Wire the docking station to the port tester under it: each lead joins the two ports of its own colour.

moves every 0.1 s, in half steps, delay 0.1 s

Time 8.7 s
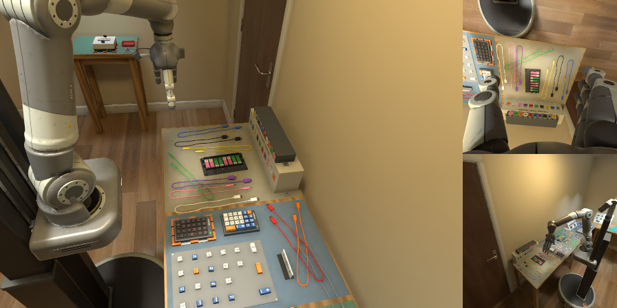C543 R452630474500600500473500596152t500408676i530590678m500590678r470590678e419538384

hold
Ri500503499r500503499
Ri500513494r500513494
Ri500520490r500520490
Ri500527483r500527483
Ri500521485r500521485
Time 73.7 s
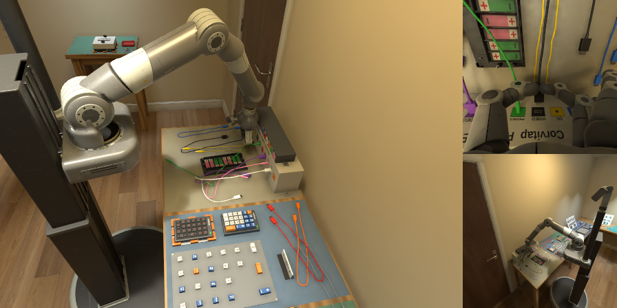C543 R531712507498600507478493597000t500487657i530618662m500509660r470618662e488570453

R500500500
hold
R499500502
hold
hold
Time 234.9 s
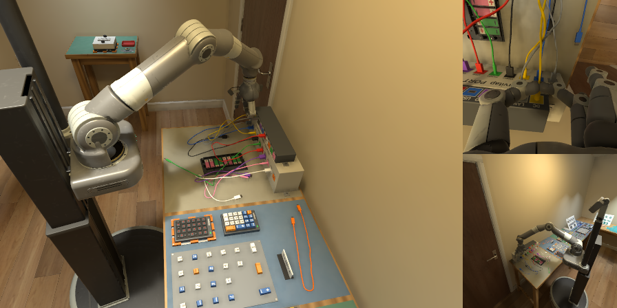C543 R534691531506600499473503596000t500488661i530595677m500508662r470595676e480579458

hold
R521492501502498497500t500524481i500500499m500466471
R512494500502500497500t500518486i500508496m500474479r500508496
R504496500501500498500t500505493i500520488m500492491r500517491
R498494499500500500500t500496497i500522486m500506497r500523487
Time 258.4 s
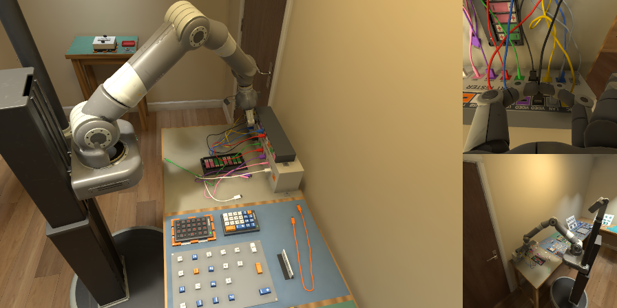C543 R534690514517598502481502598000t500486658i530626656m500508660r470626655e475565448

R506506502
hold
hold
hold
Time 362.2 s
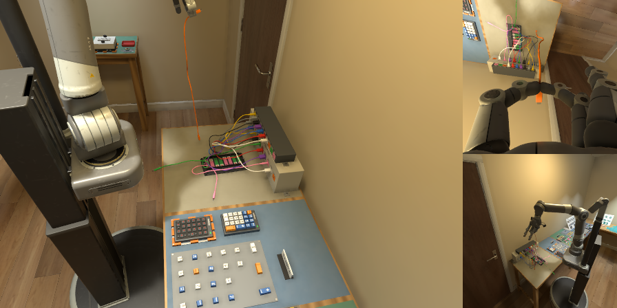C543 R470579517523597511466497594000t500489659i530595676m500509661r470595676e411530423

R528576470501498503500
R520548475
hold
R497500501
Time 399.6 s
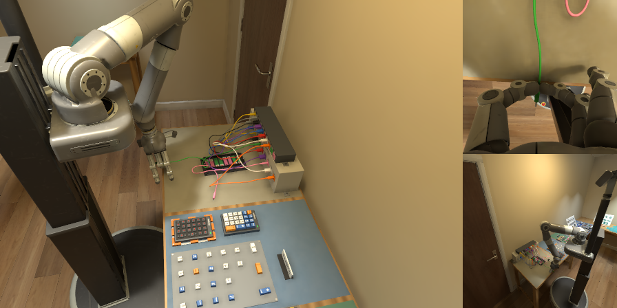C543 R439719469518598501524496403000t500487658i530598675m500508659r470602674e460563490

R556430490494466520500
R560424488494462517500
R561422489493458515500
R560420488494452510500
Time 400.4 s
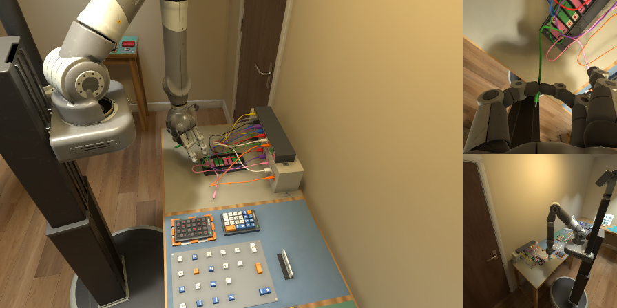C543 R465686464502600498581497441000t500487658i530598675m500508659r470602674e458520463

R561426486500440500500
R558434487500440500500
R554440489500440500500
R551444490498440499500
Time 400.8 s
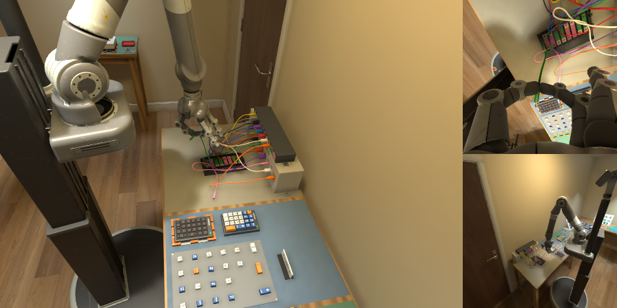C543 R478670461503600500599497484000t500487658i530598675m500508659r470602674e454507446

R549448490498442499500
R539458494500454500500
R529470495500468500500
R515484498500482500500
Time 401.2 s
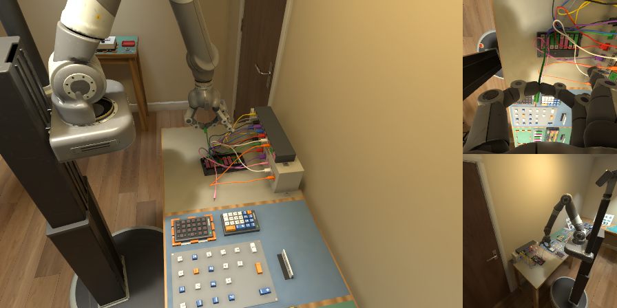C543 R488659459503600501597497526000t500487658i530598675m500508659r470602674e452501431

hold
hold
hold
hold
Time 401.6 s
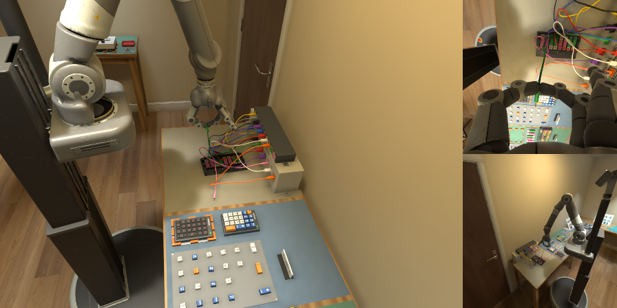C543 R489658459503600501596497528000t500487658i530598675m500508659r470602674e452501430

R512506500500486500500e520508491
R526516504500468500500
R543528506500450500500
R556538509500436500500
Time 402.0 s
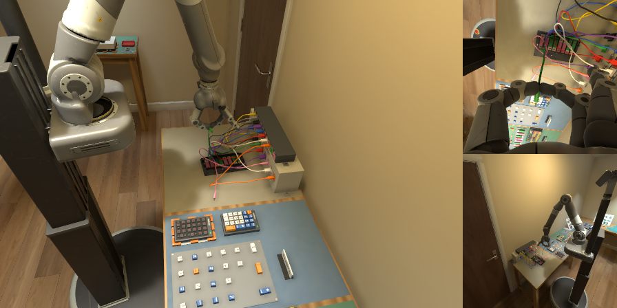C543 R493661460503600501590497544000t500487658i530598675m500508659r470602674e456503429

R562542511500426500500
R566544508500422500500
R566544508503422499500
R566544511503422499500
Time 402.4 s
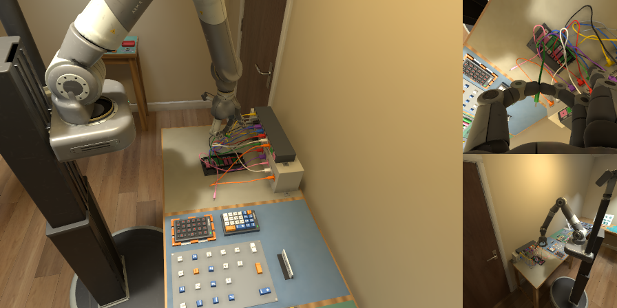C543 R508672463501600503544497590000t500487658i530598675m500508659r470602674e476516425

R566544511501422498500
R566544508501424498500
R569540499501436498500
R573534489501452498500
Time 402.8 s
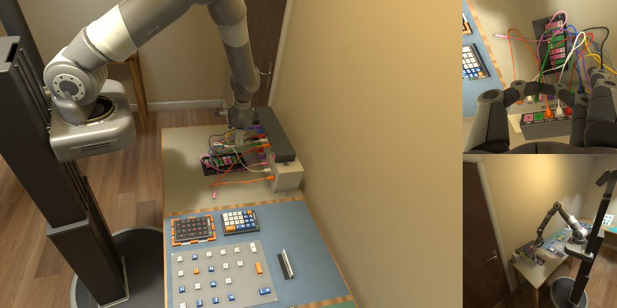C543 R521680465499600503494496600000t500487658i530598675m500508659r470602674e487527420

R566530482501474498500
R554528482
R537526490
R522524499
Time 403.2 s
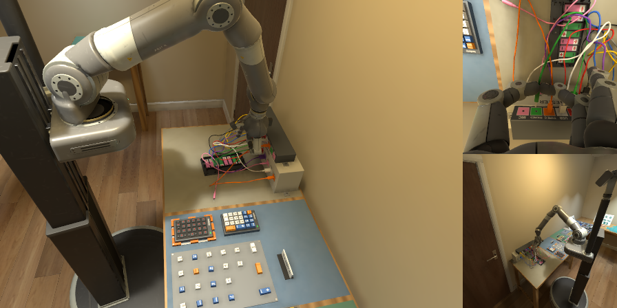C543 R535687462498600504478496597000t500487658i530598675m500508659r470602674e495539415

R511514502
hold
hold
hold
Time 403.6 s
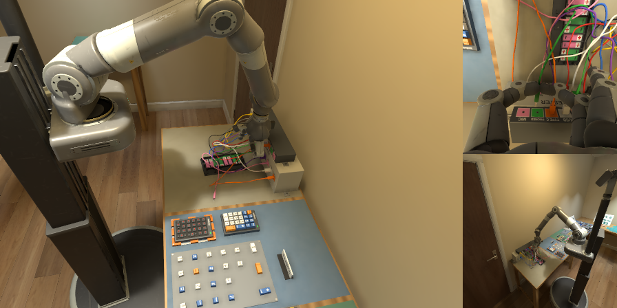C543 R537690462499600504478496597000t500487658i530598675m500508659r470602674e497542415

hold
Rt500522485i500509495r500508495
Ri500519488
Ri500519488r500508495
Rt500521484i500517487r500508495
Ri500512490m500469476r500508494
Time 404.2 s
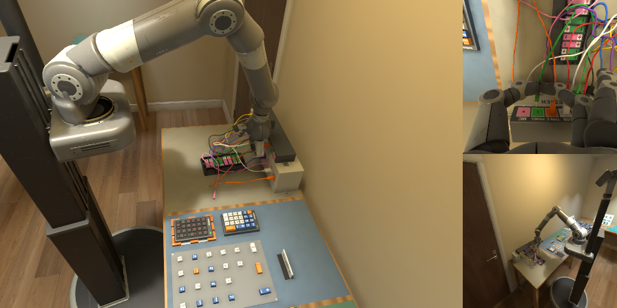C543 R537690462499600504478496597000t500488659i530614666m500509660r470607671e497542415

Rr500508494
hold
Rr500507494
hold
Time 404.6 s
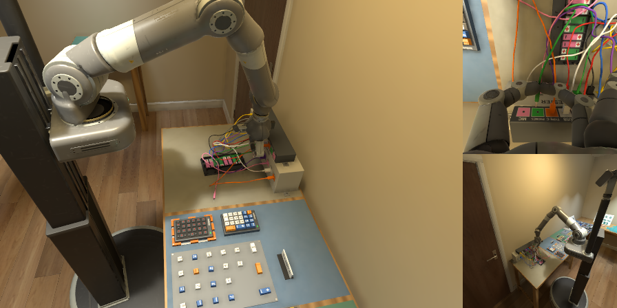C543 R537690462499600504478496598000t500488659i530626656m500509660r470614666e497542415

hold
R510500504500496504500
R518502505502494508500
R523502505502494511500
R523502505504494512500
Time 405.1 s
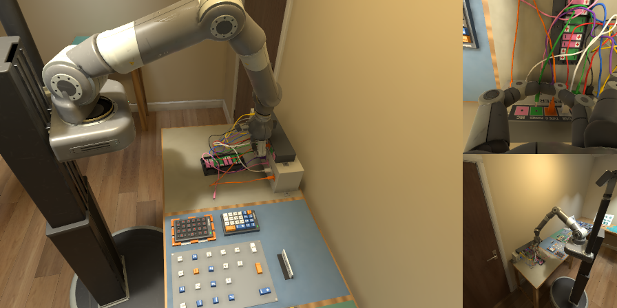C543 R539690463496600504476495597000t500488659i530626656m500509660r470613667e498545414

R520502506504494509500
R517504503503496507500
R512504503
R509506501
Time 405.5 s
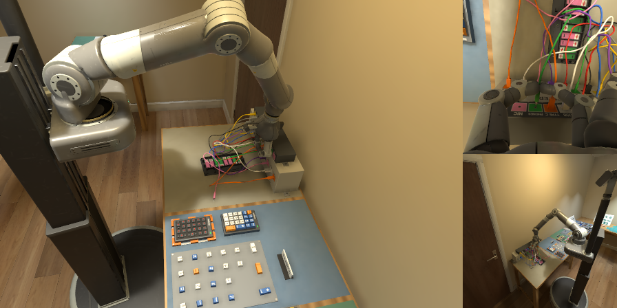C543 R543690464488599506472491596000t500488659i530626656m500509660r470613667e501552411

R508504503
R506506502
R504504500r500507494
Rr500507494
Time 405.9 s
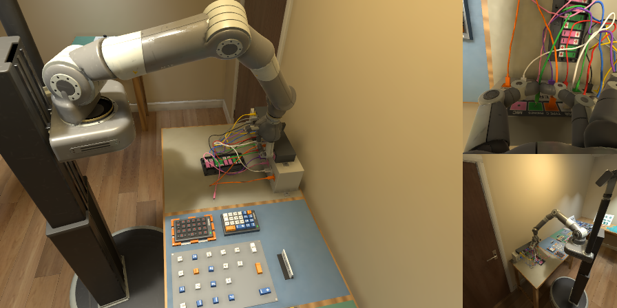C543 R545691464488599506472491596000t500488659i530626656m500509660r470614666e502554412

R501500498r500507494
Rr500507494
Rr500507494
Rr500507494
hold
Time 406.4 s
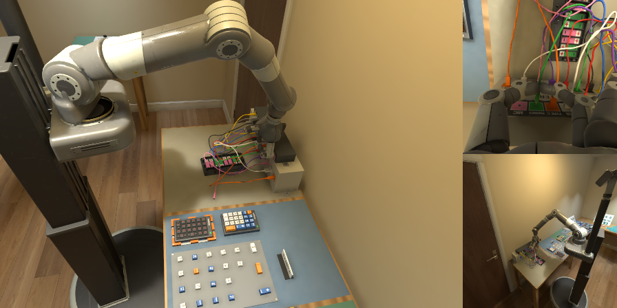C543 R545692464488599506472491596000t500488659i530626656m500509660r470617663e502554412

R506498502
R511498502
R509498501499500497500
R508496503500500493500
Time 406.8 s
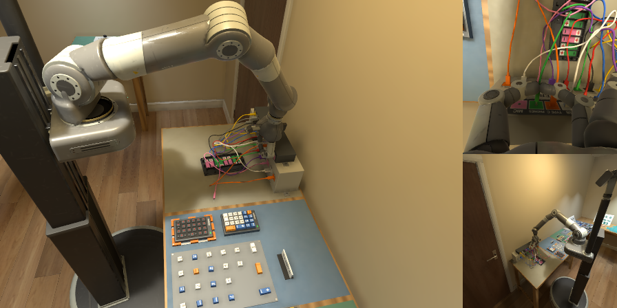C543 R546692464488599506472491596000t500488659i530626656m500509660r470621661e502555412

R508496503501500491500
R504496500503500492500
R504496500503500492500
R506494502501500491500
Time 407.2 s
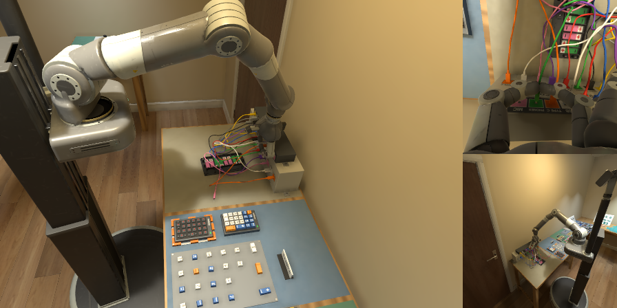C543 R547691464493600507472491596000t500488659i530626656m500508660r470621661e501552412

R506494502502500489500
R508494503502500489500r500506494
R508492503502500489500
R508490503502500489500
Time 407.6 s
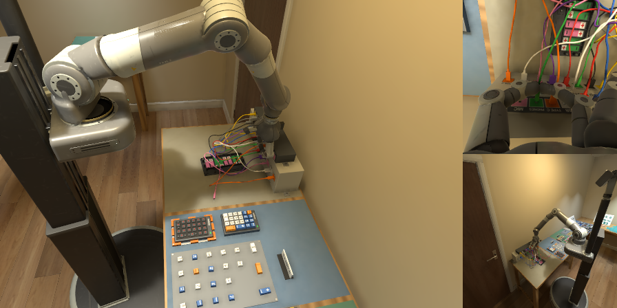C543 R547692464498600508472492596000t500488659i530626656m500508660r470621660e500550413

R511490502502500489500r500506494
R512490503502500489500
R517492503
R526490504502500494500
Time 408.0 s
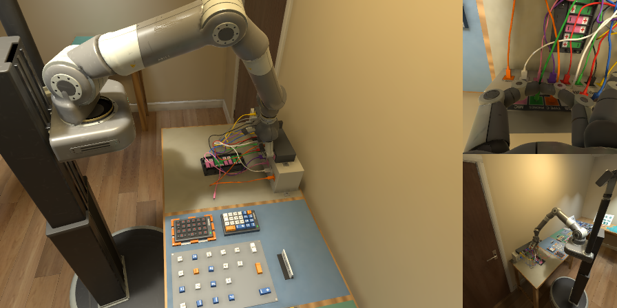C543 R547691465504600509472493596000t500488659i530626656m500508661r470623659e499547414

R532490506
R535488505
R533488507
R533490507
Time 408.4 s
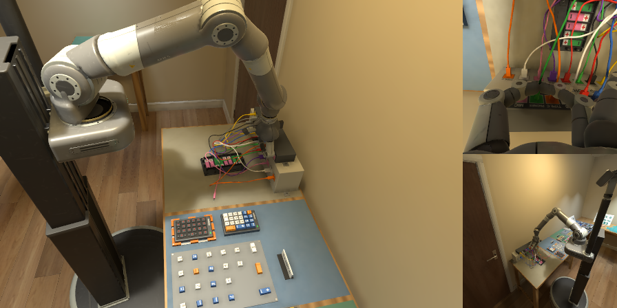C543 R548691465504600509472493596000t500488659i530626656m500508661r470623658e499548414

hold
hold
R526492504500500496500t500494498i500499501m500507499r500503497
R517494503t500493498m500509499
R508496503501500498500t500493498m500510499
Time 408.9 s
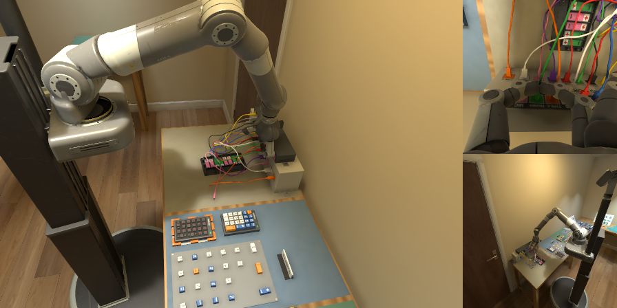C543 R548691465504600509473493596000t500486658i530626656m500509659r470623659e499548414

R500496500500498500500t500495499m500505501
R484488495t500499500m500500501r500504496
R484470495t500501501r500502498
R469464492
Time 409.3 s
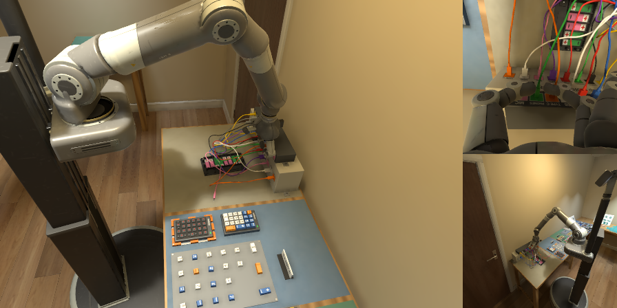C543 R548689464505599509472493596012t500481657i530625657m500516660r470623659e499546414

R448468489501504503500e475454487
R434480482501522503500t500501500e472452499
R427496473499544502500r500505496e471452520
R434510470499560502500e473462535
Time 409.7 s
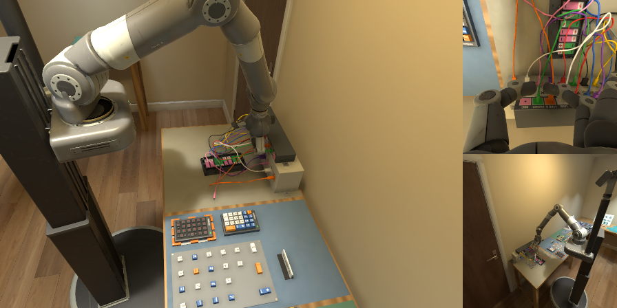C543 R536683461505600508484492598010t500482658i530625657m500515660r470621660e493536412

R447516469501570503500r500503497e478472543
R453518466500576504500
R452518463500576504500
R451516465501576503500
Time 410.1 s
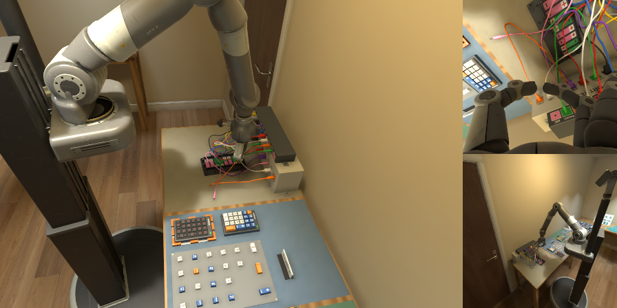C543 R524687453507600505538493592010t500482658i530625657m500515660r470625656e488528421

R450516466502576501500
R453518466502576501500
R453518466501574503500
R451518465501574503500
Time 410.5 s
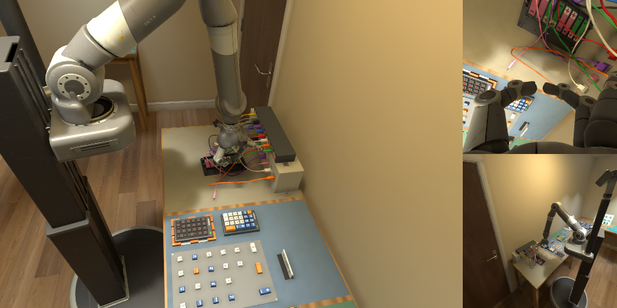C543 R513691445508600502583492555010t500482658i530625657m500515660r470625656e484526431

R450516466502574501500
R454516468502570501500
R460514470502564501500
R470512476502548501500
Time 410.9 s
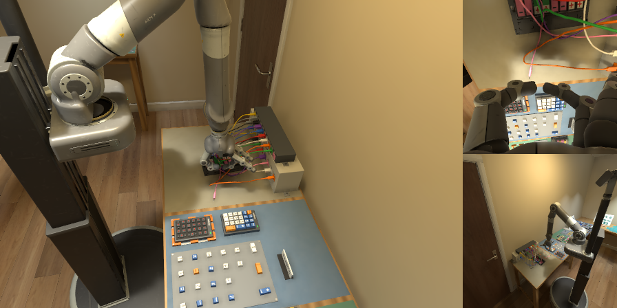C543 R503694438507600499600493502010t500482658i530625657m500515660r470625656e483527436

R481508485502530501500
R490504494500514500500
hold
hold
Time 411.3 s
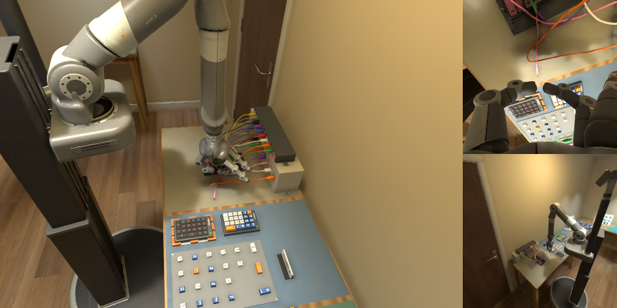C543 R499696435507600499598493481010t500482658i530625657m500515660r470625656e484528436

hold
hold
R499520502500496500500
R499542502500492500500
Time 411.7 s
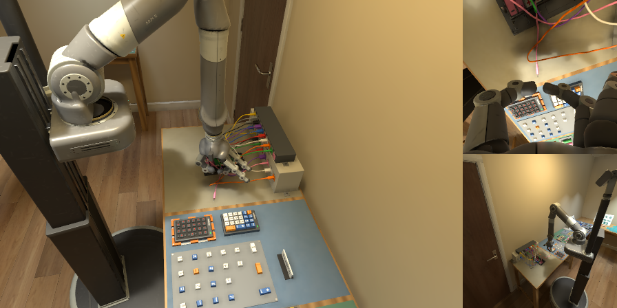C543 R499696435507600499598493482010t500482658i530625657m500515660r470625656e484528436

R502562501500490500500
R502574501500490500500
R499580502
R499580502501498498500
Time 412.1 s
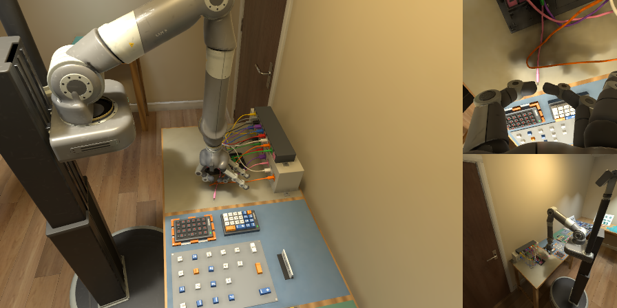C543 R499711435507600499599493489010t500482658i530625657m500515660r470625656e491541439

R500572500501498498500
R501558498
R500540500
R500524500
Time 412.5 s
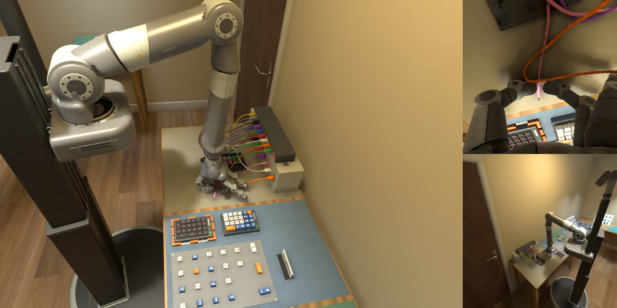C543 R499727435507600499599493490010t500482658i530625657m500515660r470625656e498559441

R500510500
hold
hold
R502502504
R501502506
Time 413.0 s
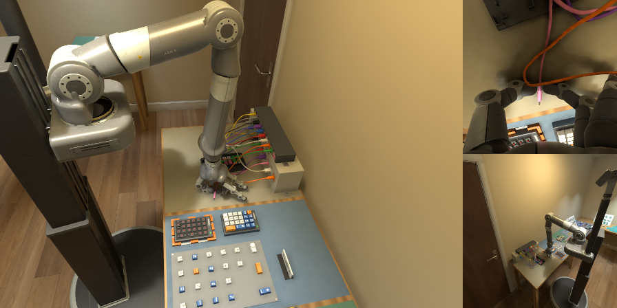C543 R499728435507600500599493490009t500483657i530625657m500515660r470625656e498560441

R501502506t500499502
Rt500499502
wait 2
R501502498
R500502496t500498503
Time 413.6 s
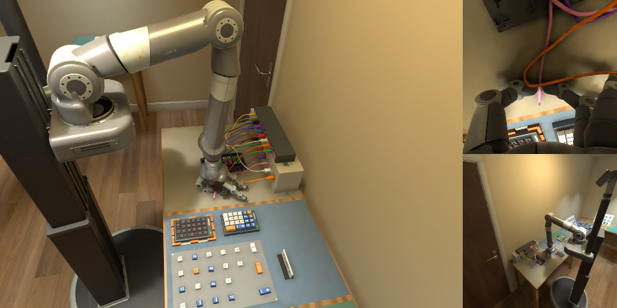C543 R499728436507600499599493490008t500484657i530625657m500515660r470625656e498560441

hold
hold
Rt500504501m500495500
hold
Rt500504500m500495500
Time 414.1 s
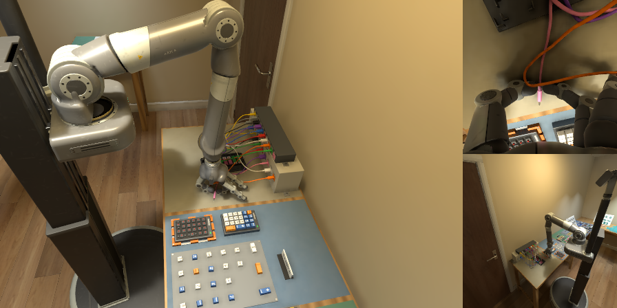C543 R499727436507600500599493490007t500484658i530625657m500514660r470625656e498560441

Rt500504500m500495500
R500498496m500498500
R496490491t500499500m500499499
R481484488499506497500t500502498i500498502m500494496r500497503
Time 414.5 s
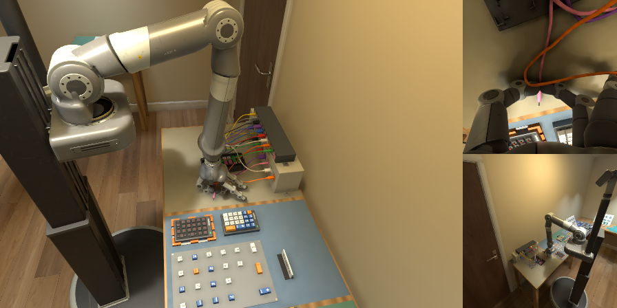C543 R499727435507600500599493490000t500488658i530625657m500510661r470625656e498560441

R464482489498516489500t500503498i500497503m500493496r500495504
R450482490497520486500i500496503m500493496r500494505
R439476495498518489500t500504498i500496503m500492496
R438468501499516494500i500497502r500496504
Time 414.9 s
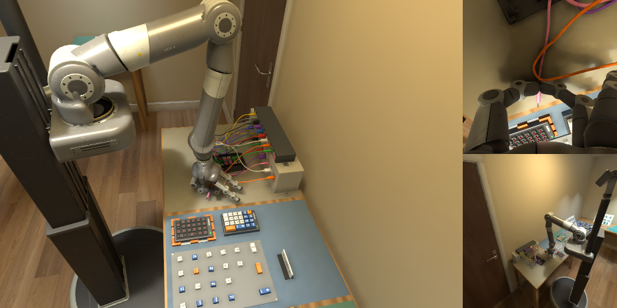C543 R492724432513599497597487481000t500488658i530622659m500509660r470620661e496558445

R437462505500512500500t500505497i500495504m500491495r500495504
R444464510501508503500i500495504
R457472508501506503500i500495504m500490494r500499501
R475482506t500506497m500489494r500498501
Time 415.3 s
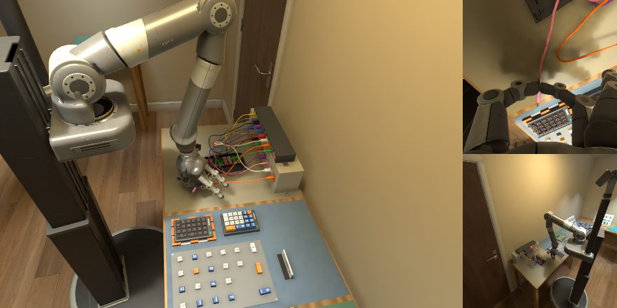C543 R477715433514599496594485471000t500488658i530616664m500508660r470615665e492551450

R489494502t500507496i500497502m500488493r500499501
hold
Rt500508495i500498501m500487492r500499501
R501500498499500502500i500498501m500486492r500501499
